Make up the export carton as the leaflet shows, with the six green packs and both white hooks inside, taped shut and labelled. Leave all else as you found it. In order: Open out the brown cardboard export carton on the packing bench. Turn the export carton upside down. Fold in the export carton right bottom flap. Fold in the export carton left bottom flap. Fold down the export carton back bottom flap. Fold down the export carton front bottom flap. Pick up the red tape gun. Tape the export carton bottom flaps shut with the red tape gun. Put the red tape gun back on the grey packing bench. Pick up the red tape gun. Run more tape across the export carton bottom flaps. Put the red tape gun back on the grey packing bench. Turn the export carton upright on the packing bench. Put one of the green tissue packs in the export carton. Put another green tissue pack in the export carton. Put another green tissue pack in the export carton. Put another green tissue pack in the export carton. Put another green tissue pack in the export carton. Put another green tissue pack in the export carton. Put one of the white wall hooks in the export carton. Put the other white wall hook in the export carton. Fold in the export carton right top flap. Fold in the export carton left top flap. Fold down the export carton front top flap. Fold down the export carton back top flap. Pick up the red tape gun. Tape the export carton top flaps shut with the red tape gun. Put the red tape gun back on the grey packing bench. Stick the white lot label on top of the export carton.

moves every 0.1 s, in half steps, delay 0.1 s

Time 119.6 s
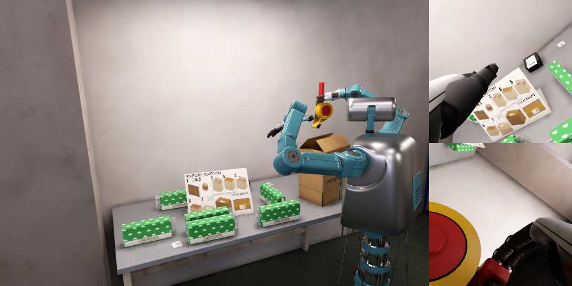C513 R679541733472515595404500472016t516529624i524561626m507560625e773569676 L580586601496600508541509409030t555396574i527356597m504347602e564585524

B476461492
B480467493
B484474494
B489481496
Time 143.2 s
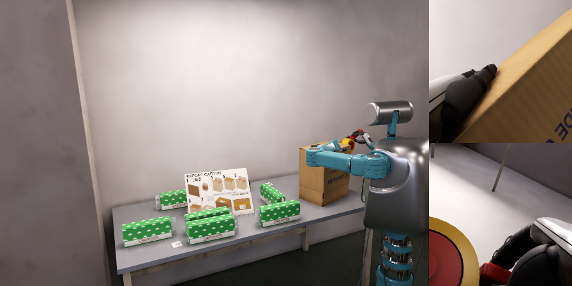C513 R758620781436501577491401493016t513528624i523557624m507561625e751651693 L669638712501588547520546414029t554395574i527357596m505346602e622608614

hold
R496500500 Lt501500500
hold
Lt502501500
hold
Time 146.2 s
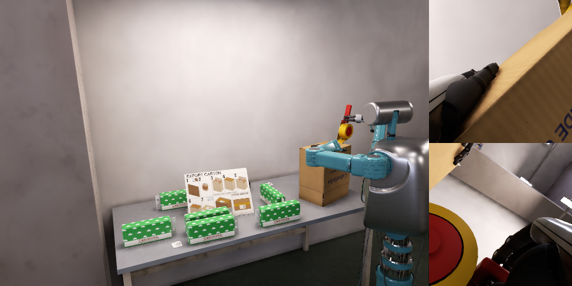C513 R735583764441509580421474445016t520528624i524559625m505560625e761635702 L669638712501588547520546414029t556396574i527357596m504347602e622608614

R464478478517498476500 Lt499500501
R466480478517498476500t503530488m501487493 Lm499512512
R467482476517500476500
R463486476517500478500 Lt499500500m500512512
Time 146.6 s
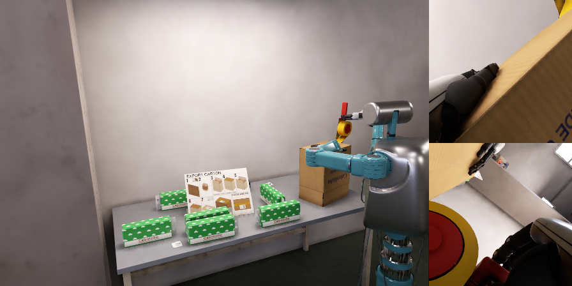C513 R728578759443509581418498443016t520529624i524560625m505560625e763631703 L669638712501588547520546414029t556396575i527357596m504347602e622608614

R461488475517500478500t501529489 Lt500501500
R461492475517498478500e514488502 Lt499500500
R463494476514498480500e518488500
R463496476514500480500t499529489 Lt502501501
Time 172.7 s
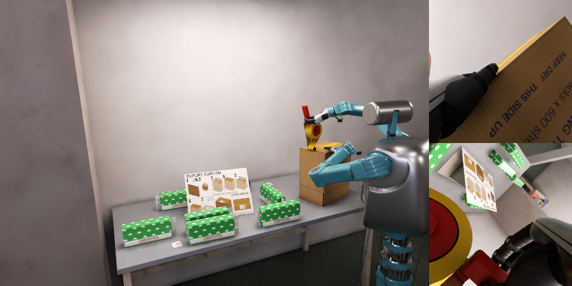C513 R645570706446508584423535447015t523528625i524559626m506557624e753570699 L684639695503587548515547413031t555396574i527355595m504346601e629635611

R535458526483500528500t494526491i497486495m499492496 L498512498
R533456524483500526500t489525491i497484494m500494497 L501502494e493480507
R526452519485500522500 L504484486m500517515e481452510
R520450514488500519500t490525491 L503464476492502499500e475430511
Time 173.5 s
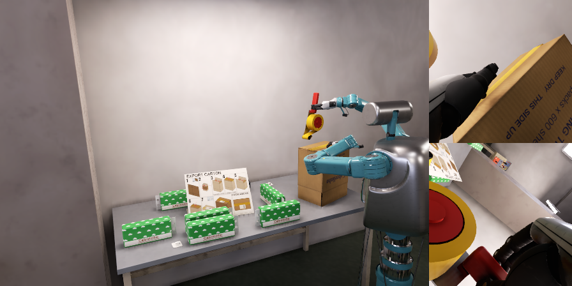C513 R660552715446509584416499446015t523529625i524561626m507558625e768575700 L683628687504589545515544412021t555396574i527355595m505365618e622618613

R588474540498514500500 L462476461m500484486e461484471
R592478543498516498500 L458480463m500491491e459492467
R592478543496516498500t493526490i498488495 L458480463
R592476541496516498500 L458480463m500498498
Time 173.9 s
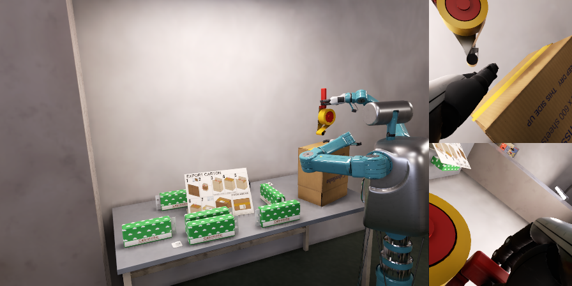C513 R679547724456511589410498456016t518528625i524559626m506559625e780578698 L675623679504589545515544411030t556396574i527355595m504348603e613612606

R594476543498516498500 L458480463
R594476543498516498500 L458480463e470506464
R590478543496516498500 L458480463
R586478538496516498500e528506485 L456478467498500500500
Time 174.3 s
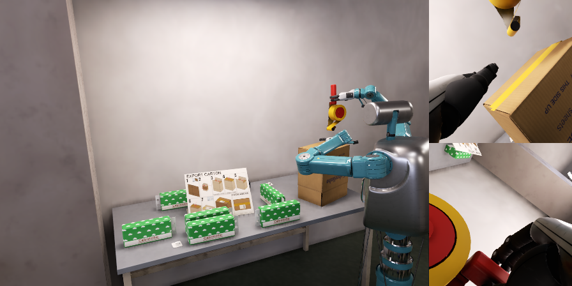C513 R700542734466514593406498466016t517528625i525559625m506559625e788582695 L666618670504589545515544411031t556396574i527355595m504346602e606612598

R571482530498514498500 L450468478494500501500
R552486524500510500500t493526490 L445458492492500503500
R528492515500506500500 L438444511487500505500
R511496505 L431434524483500504500
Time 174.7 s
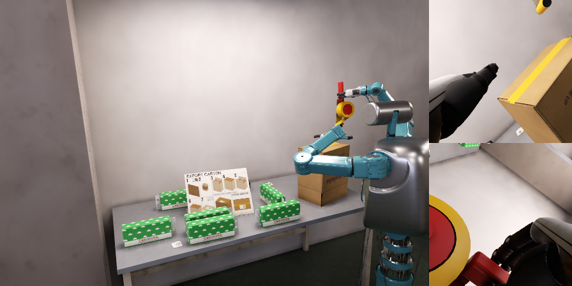C513 R714539741474515595403498474016t516528625i525559625m506559625e793584693 L655611667503591541514540409031t556396574i527355595m504346602e600609591

L428428530481500504500
L428428530483500506500
L432430530483498506500
L439436527485498506500
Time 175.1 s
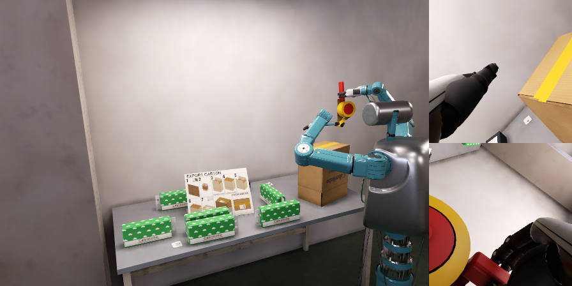C513 R714538741475515596403498475016t515528624i525559625m506560625e793584693 L639595672500596528513528405031t556396574i527355595m504346602e600597590

L453452521489500505500
R500498500498500498500 L468470512494500503500
L485486506
L496494502
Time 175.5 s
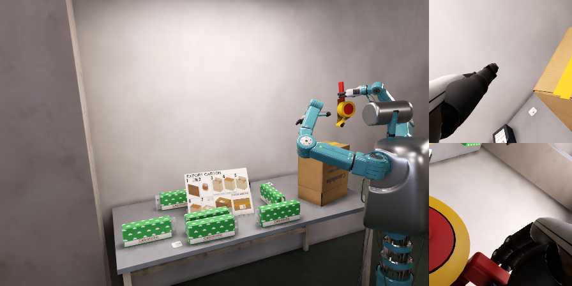C513 R714538741475515596403498475016t515528624i525559625m506560625e793584693 L630586676498598520512521403031t556396574i527355595m504346602e604588593

R500500498
hold
hold
B502504500
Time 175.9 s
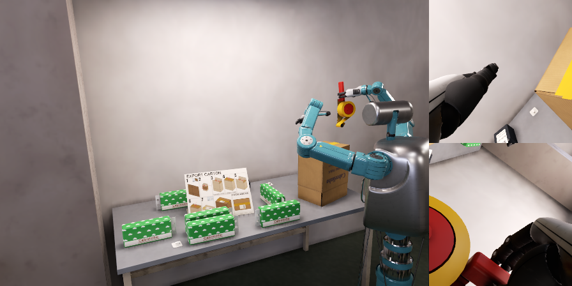C513 R714539741475516596403498475016t514528624i525559625m506560625e793583693 L630586676497598521512521403031t556396574i527355595m504346602e604588593

B505510499
Rt497526491i497489496 B509517498
L494502497 B512524498
B515531498
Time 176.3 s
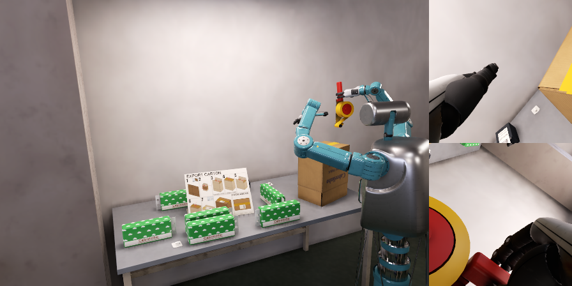C513 R710539740475516596403498475016t514528624i524559625m506560625e789584692 L625586675497598521512521403031t556396574i527355595m504346602e600588592

B518537498
B521542497
B524547496
B526552496
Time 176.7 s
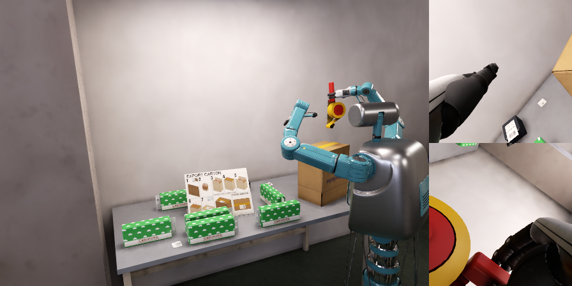C513 R692539734476516596403498476016t514528624i524559625m506560625e773584686 L607586670497598521511521403031t556396574i527355595m504346602e583588588

B528555496
B529557496
B530560495
B531561495
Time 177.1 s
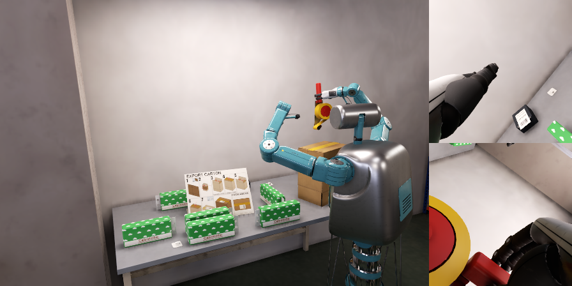C513 R667539727477516596403498477016t514528624i523559625m506560625e748584678 L581586664498598521510521403031t556396574i527355595m504346602e556588583

B532562495
B531561495
B530560495
B529558496
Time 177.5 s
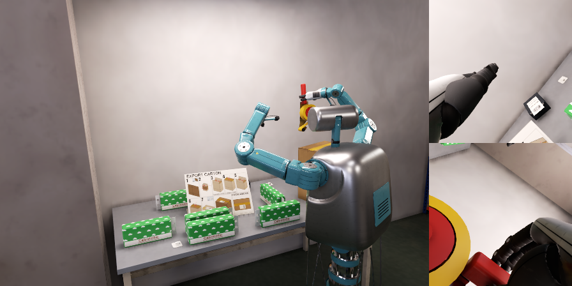C513 R639539720479516596402499479016t514528624i523559625m506560625e720584670 L552586658498598521508521403031t556396574i527355595m504346602e527588577

B528556496
B526552496
B524548496
B522543497
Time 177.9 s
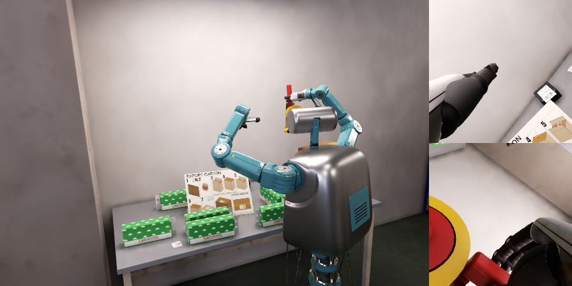C513 R615539713480516597402499480016t514528624i523559625m506560625e694584662 L527586653498598521507521403031t556396574i527355595m504346602e500588572

B519538497
B516532498
B513525498
Rt498527490 B509518498
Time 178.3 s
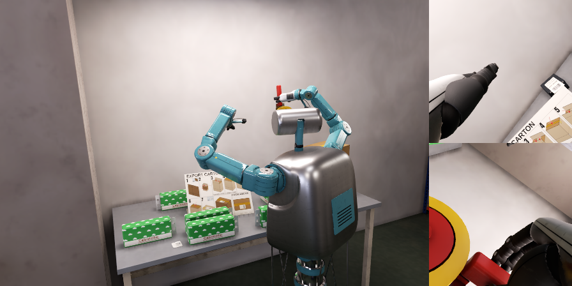C513 R598539709481516597402499481016t514528624i523559625m506560625e676584657 L510586650499598521506521402031t556396574i527355595m504346602e481588569

B506512499
hold
B502504500
B504509499
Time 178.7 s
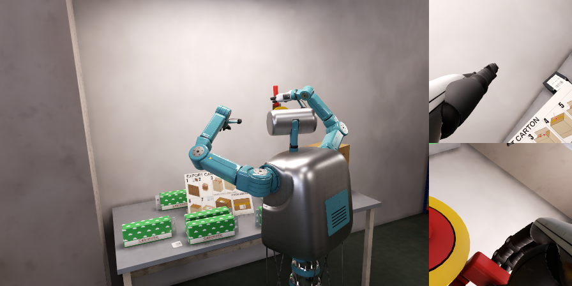C513 R594539708481516597402499481016t515528624i523559625m506560625e670583655 L506586649499598521506521402031t556396574i527355595m504346602e475588568

B507517498
B510524498
B513531497
B515538496
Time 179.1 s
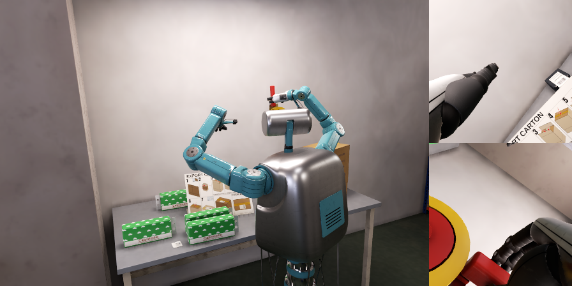C513 R587539706482516597402498482016t515528624i523559625m506560625e663584653 L498586647499598521506521402031t556396574i527355595m504346602e468588566

B518543496
B520548496
B522553495
B523556495
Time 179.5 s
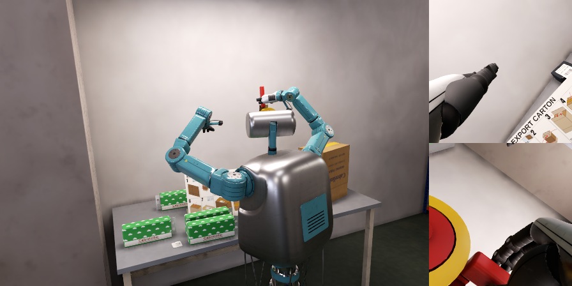C513 R568539700483516597401498483016t515528624i523559625m506560625e645584647 L478586642499598521504521402031t556396574i527355595m504346602e449588562

B524559494
B526562494
B527563494
B526563494
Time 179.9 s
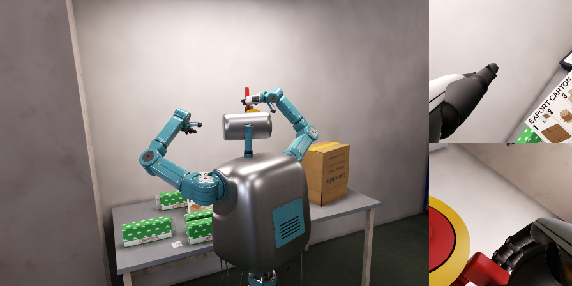C513 R543539692485516598401498485016t514528624i523559625m506560625e619584638 L452586636499598521503521402031t556396574i527355595m504346602e421588557

B526564494
B526563494
B526561494
B524558494
